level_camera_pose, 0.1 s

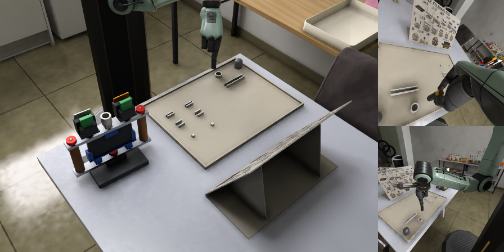R 102 865 1250, 1 100 5, -7 5 -100, 6, tips 20 38 149, 21 72 150, 8 53 78, -14 50 69. Base. Camera 1778, 0 71 70, 100 -1 0
R525716562501600505493505400006t500500500i500500500m500500500r500500500 B500500500

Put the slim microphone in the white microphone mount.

R518709554501600505496505400000t500506498i500495499
